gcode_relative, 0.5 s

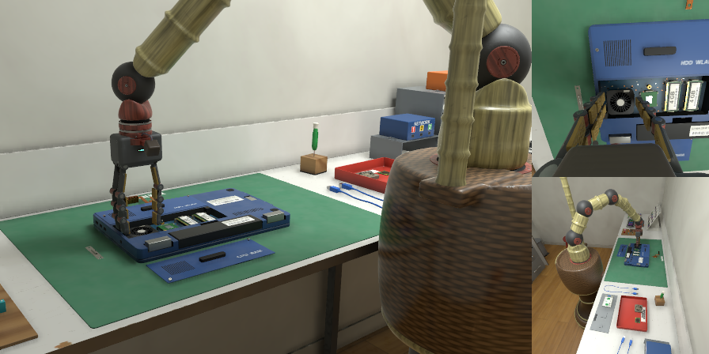R 499 479 51, 0 -1 -100, -4 -100 1, 62. Base. Camera -498 965 448, 74 -61 -27, -63 -78 2

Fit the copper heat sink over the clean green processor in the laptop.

G91 G1 X0.1 Y0.3 Z8.4 A0.0 B0.0 C0.0 S21.6
